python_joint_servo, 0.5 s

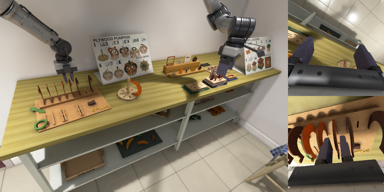R joints -49 56 -58 105 -32 -42 106, -161 -336 125, 0 0 -100, 16 99 0, 21. L joints 26 34 -53 109 40 -94 -119, 413 164 280, 5 -4 -100, 12 -99 4, 94. Torso joints 662. Base. Camera 612 -541 555, -57 58 -59, 67 74 7
right.servo_j([-0.863, 0.983, -1.005, 1.828, -0.554, -0.730, 1.844])
right.gripper.move(0.021)
left.servo_j([0.451, 0.595, -0.917, 1.910, 0.700, -1.634, -2.076])
left.gripper.move(0.094)
torso.move(0.662)
base.move(0.000, 0.000, 0.000)

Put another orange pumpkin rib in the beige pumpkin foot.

right.servo_j([-0.818, 0.923, -1.005, 1.719, -0.546, -0.673, 1.821])
